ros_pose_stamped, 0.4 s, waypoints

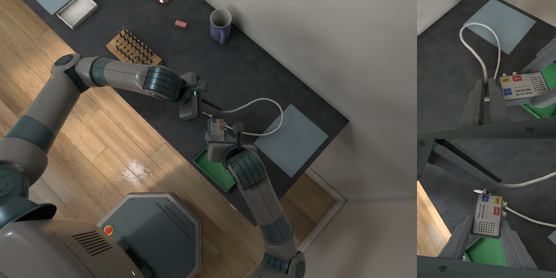R 540 42 132, 19 53 -83, 67 -68 -28, 49. L 604 99 134, 39 -43 -82, -69 -72 5, 9. Camera 371 -88 1015, 16 16 -97, 69 -72 0
right_pose: {position: {x: 0.5397, y: 0.0419, z: 0.1322}, orientation: {x: -0.898, y: -0.328, z: -0.188, w: 0.226}}
right_gripper: {position: 0.0495}
left_pose: {position: {x: 0.6039, y: 0.0988, z: 0.1335}, orientation: {x: 0.887, y: -0.348, z: 0.273, w: 0.134}}
left_gripper: {position: 0.0093}

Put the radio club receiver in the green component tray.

right_pose: {position: {x: 0.5436, y: 0.0450, z: 0.1322}, orientation: {x: -0.898, y: -0.324, z: -0.195, w: 0.226}}
right_gripper: {position: 0.0380}
left_pose: {position: {x: 0.6008, y: 0.0965, z: 0.1336}, orientation: {x: 0.890, y: -0.337, z: 0.270, w: 0.144}}
left_gripper: {position: 0.0000}
